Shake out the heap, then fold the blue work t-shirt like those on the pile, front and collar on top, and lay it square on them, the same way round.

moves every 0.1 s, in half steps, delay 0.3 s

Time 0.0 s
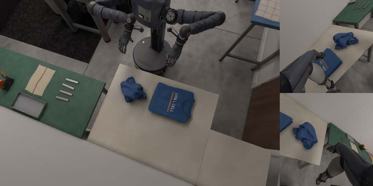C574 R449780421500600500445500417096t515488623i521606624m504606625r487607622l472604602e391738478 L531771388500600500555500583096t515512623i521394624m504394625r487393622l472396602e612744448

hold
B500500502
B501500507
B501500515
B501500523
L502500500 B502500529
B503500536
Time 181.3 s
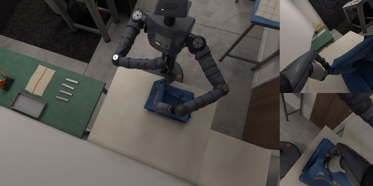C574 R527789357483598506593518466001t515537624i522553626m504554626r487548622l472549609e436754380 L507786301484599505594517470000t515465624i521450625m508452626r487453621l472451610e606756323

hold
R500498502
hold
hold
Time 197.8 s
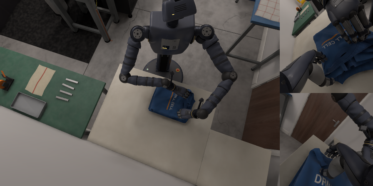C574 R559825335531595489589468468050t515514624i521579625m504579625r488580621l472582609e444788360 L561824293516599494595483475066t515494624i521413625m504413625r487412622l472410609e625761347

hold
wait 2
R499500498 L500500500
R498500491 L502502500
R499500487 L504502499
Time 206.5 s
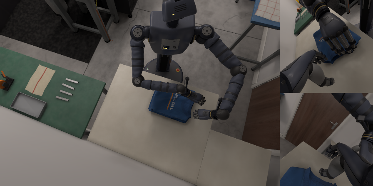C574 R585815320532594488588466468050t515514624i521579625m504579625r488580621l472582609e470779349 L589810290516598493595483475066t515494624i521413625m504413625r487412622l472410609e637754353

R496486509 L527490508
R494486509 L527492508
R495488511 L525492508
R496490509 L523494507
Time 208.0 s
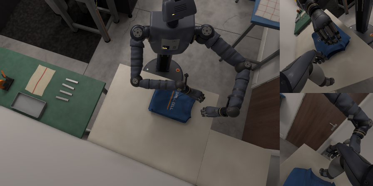C574 R583809324532594488589466468050t515514624i521579625m504579625r488580621l472582609e467778349 L602806293516598493595483475066t515494624i521413625m504413625r487412622l472410609e644753360

R454502487499500498500 L511488521
R446502483 L513486524
R444504483500500498500 L512488526
R442504484500500498500 L514488526
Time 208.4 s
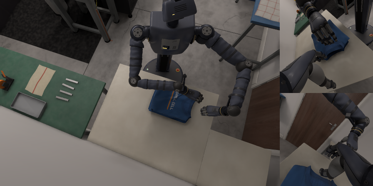C574 R579809323532594488588466468050t515514624i521579625m504579625r488580621l472582609e463778349 L603805295516598494595483475095t515508624i521399625m504397625r487398622l472398604e646751361

R442504484499500498500e444486511 L514488526
R442504486499500498500 L513488524
R442506486499500498500 L511488523
R442506486 L511490523500498500500
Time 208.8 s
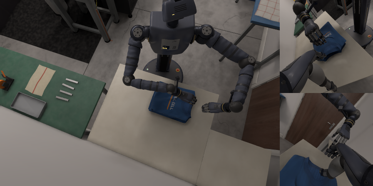C574 R567810319534593488588464468050t515514624i521579625m504579625r488580621l472582609e451777351 L606803301516598493595483475096t515512623i521394624m504394625r487393622l472396602e650750366

R442506486500500498500 L511490523500496500500
R441506488501500496500 L513490524501494502500
R441508490 L511490523501494504500
R443508491499500498500 L509492525501492504500
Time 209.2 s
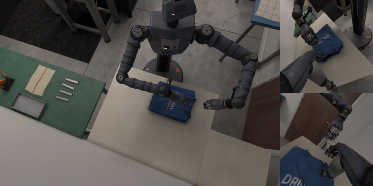C574 R554811316536592486587462468050t515514624i521579625m504579625r488580621l472582609e440774354 L609800306516598493595483475096t515512623i521394624m504394625r487393622l472396602e654749371

R443508491 L507492524501492504500
R440510492500498498500 L507492522501492504500
R440512492 L507492522501492504500
R440512492499500498500 L507492524501492504500
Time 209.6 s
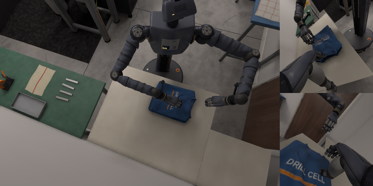C574 R541812313538591486586460468050t515514624i521579625m504579625r488580621l472582609e429772359 L611798311514599494597485480096t515512623i521394624m504394625r487393622l472396602e658748377

R442510493 L505492524501492504500
R446512495500500498500 L503492521499494504500
R449512496500500498500e475506529 L504494519499494504500
R460510497 L503496515501494502500
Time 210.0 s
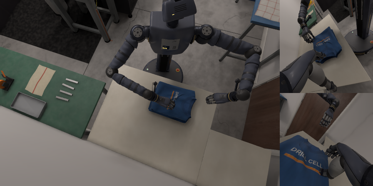C574 R528815312539591486585458469050t515514624i521579625m504579625r488580621l472582609e421771366 L613796316511599496598488486096t515512623i521394624m504394625r487393622l472396602e661748383

R474506496 L502498509501496502500
R488504499500500500500 L501498504
R496500499 L501500502
hold
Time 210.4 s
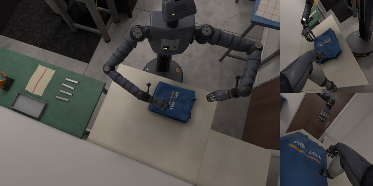C574 R517817311541590485585457469050t515514624i521579625m504579625r488580621l472582609e415773372 L613795321509600496599491491096t515512623i521394624m504394625r487393622l472396602e663747389

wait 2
Rt506503501i500505500m500501500
Rt531518498i501523497m500514502r499506501l500501500
Rt550541485i503545487m500541498r498525500l497508498
Rt545560467i505550477m500559485r496546491l493520493
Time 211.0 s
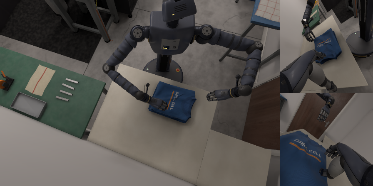C574 R515817310541590485585457469050t515514624i521579625m504579625r488580621l472582609e415773373 L614795321508600496599492492096t515512623i521394624m504394625r487393622l472396602e663747389

Rt515566456i504537477m500550479r496547482l489534481
Rt487552463i502517486r497531483l491529480
Rt483527481i501506494m500511491r499513490
Rt492508494i500503496m500507494r499509491l498507493
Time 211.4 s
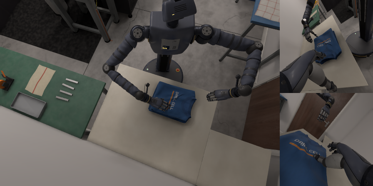C574 R515817310541590485585457469055t567553610i524624613m504622623r486608621l469592607e415773373 L614795321508600497599492492096t515512623i521394624m504394625r487393622l472396602e663747389

Rt496502500r500507493
Rr500505495
hold
hold
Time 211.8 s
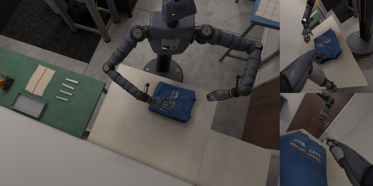C574 R515817310541590485585457469029t558603574i527643598m504652604r483640602l460621587e415773373 L614795321508600497599492492096t515512623i521394624m504394625r487393622l472396602e663747389

Rt501500499
hold
Rt499500500
Rt499500500
hold
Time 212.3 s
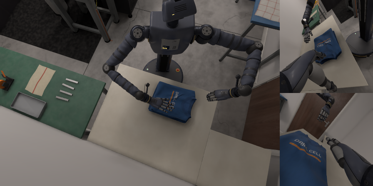C574 R515817310541590485585457469030t556604575i526644596m504654602r483645597l460623586e415773373 L614795321508600497599492492096t515512623i521394624m504394625r487393622l472396602e663747389

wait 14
R498504500
R494510499499500498500
R492516498499500496500
R491520496497500493500
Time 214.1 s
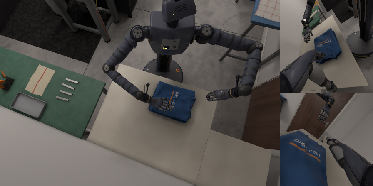C574 R515817310541590485585457469030t555604574i526644596m504654602r483645597l460623586e415773373 L614795321508600497599492492096t515512623i521394624m504394625r487393622l472396602e663747389

R491522496497500493500
R491524496497500493500
R491524496497500493500
R492526498497500493500
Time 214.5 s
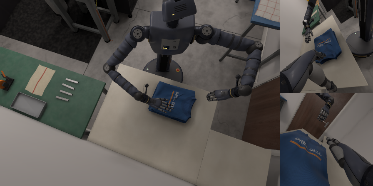C574 R514821310543589484583454470030t555604574i526644596m504654602r483645597l460623586e415777375 L614795321508600497599492492096t515512623i521394624m504394625r487393622l472396602e663747389

R492526498497500493500
R494526499497500493500
R494526499497500495500
R496528499499500496500
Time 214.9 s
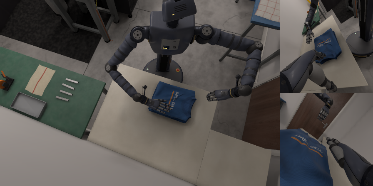C574 R512826309548586483581449471030t555604574i526644596m504654602r483645597l460623586e416784379 L614795321508600497599492492096t515512623i521394624m504394625r487393622l472396602e663747389

R498526500499500496500
R500526500e509514506
R500526500e509510504
R500526500e509512504
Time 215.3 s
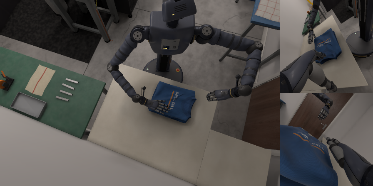C574 R511832309552584482579445472030t555604574i526644596m504653602r483645597l460623586e419790382 L614795321508600497599492492096t515512623i521394624m504394625r487393622l472396602e663747389

R500526502e509514504 L500500500
R500526500e509514504
R500526500e511514505
R500526500e511514505
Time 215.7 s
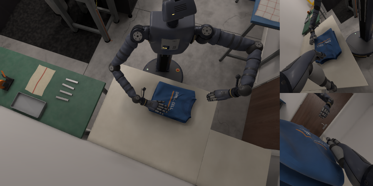C574 R511837309553583481578444472030t555604574i526644596m504653602r483645597l460623586e421794384 L614795321508600497599492492096t515512623i521394624m504394625r487393622l472396602e663747389

R500526500e512514503
R500526500e512514503
R500524500e512512503
R500522500e510510502
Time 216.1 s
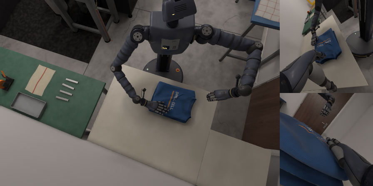C574 R511843308552583481578444472030t555604574i526644596m504654602r483645597l460623586e423797384 L614795321508600497599492492096t515512623i521394624m504394625r487393622l472396602e663747389

R500518500e508508502
R500512500e506506501
R500508500e503502503
Re501502502
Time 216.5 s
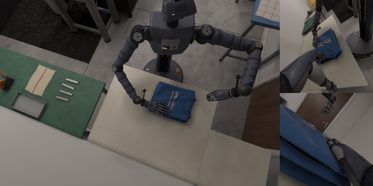C574 R511849308552583481578444472030t555604574i526644596m504653602r483645597l460623586e426800385 L614795321508600496599492492096t515512623i521394624m504394625r487393622l472396602e663747389

hold
R500500500
hold
hold
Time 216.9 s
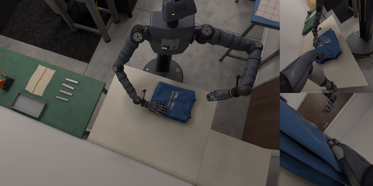C574 R511850308552583481578444472030t555604574i526644596m504653602r483645597l460623586e427800385 L614795321508600496599492492096t515512623i521394624m504394625r487393622l472396602e663747389

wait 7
Rt499500500
Rt498500500
Rt498501500
Rt497501501
Rt496501501
Rt498500500
hold
hold
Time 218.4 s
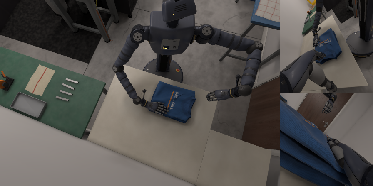C574 R511850308552583481578444472029t553605574i526644596m504653602r483645597l460623586e427800385 L614795321508600496599492492096t515512623i521394624m504394625r487393622l472396602e663747389

Rt499501500
hold
hold
Rt501499500
hold
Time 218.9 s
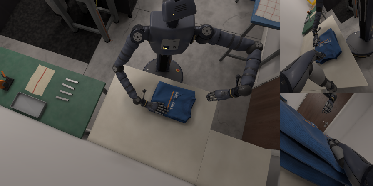C574 R511850308552583481578444472028t551605574i526644596m504653602r483645597l460623586e427800385 L614795321508600497599492492096t515512623i521394624m504394625r487393622l472396602e663747389

hold
Rt499500500
Rt498501500
hold
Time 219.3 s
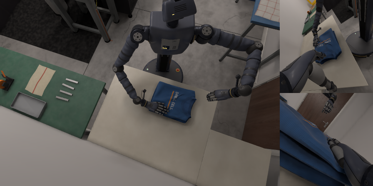C574 R511850308552583481578444472028t550605574i526644596m504654602r483645597l460623586e427800385 L614795321508600497599492492096t515512623i521394624m504394625r487393622l472396602e663747389

hold
Rt501500500
R500500500
R500492500t502499500
R500482500
R500470500
R500458500t502500500
R500450500t504499500
R500446500e477470493
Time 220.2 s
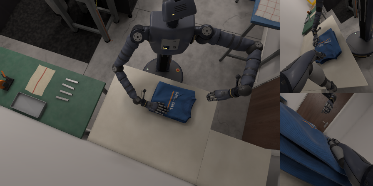C574 R511848308552583481578444472029t551605574i526644596m504653602r483645597l460623586e426800385 L614795321508600497599492492096t515512623i521394624m504394625r487393622l472396602e663747389

R500448502e476466490
R500452502502502499500e477468493
R494456509504506501500
R490458516505508503500
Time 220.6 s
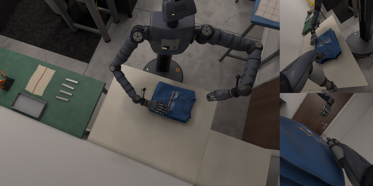C574 R511838308552583481578445472030t554604574i526644596m504653602r483645597l460623586e421794384 L614795321508600497599492492096t515512623i521394624m504394625r487393622l472396602e663747389

R483462527507510504500
R477464536509510504500
R474466541509510504500
R473468543507510504500
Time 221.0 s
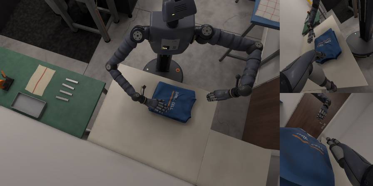C574 R510828310551584481578446467030t555604574i526644596m504653602r483645597l460623586e415786383 L614795321508600497599492492096t515512623i521394624m504394625r487393622l472396602e663747389

R473474543507508504500
R476478542509510504500e469442519
R476480540509512506500e471440518
R479480538509512506500e477452521
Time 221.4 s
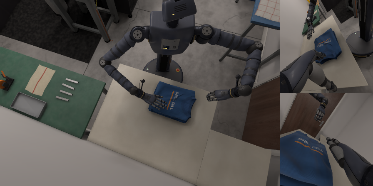C574 R504821319546587482576451458030t555604574i526644596m504653602r483645597l460623586e405774387 L613795321508600497599492492096t515512623i521394624m504394625r487393622l472396602e663747389

R478482540509512504500e479464530
R478482540507512504500
R478484542507512504500
R478486542509512504500
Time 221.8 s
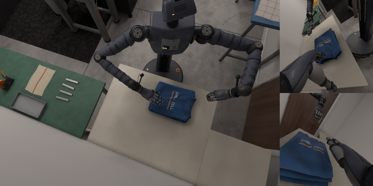C574 R499816328541590484574457449030t555604574i526644596m504653602r483645597l460623586e399762392 L614795321508600497599492492096t515512623i521394624m504394625r487393622l472396602e663747389

R478486542509514504500
R477488544507514504500
R477490546507512504500
R477490546509512506500
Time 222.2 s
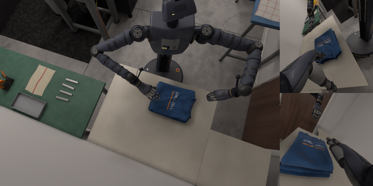C574 R493813337537592486570462439030t555604574i526644596m504653602r483645597l460623586e395758402 L613795321508600497599492492096t515512623i521394624m504394625r487393622l472396602e663747389

R477492544507512506500
R480496541507510504500
R485500527506506501500
R490500514504504501500
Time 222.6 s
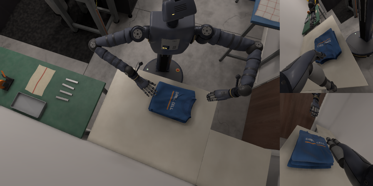C574 R488810347532594487565468430030t555604574i526644596m504653602r483645597l460623586e392754413 L613795321508600497599492492096t515512623i521394624m504394625r487393622l472396602e663747389

hold
R500500502
hold
hold
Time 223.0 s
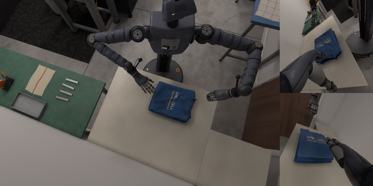C574 R484810353530595489561472426030t555604574i526644596m504653602r483645597l460623586e391750419 L614795321508600497599492492096t515512623i521394624m504394625r487393622l472396602e663747389

hold
hold
hold
hold
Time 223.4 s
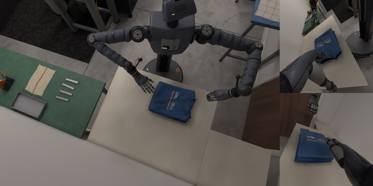C574 R484810354530595489561473425030t555604574i526644596m504653602r483645597l460623586e391749419 L614795321508600497599492492096t515512623i521394624m504394625r487393622l472396602e663747389

hold
hold
hold
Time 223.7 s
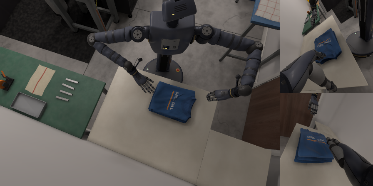C574 R484810354530595490561473425030t555604574i526644596m504653602r483645597l460623586e391749419 L614795321508600497599492492096t515512623i521394624m504394625r487393622l472396602e663747389

hold
hold
hold
hold
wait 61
done
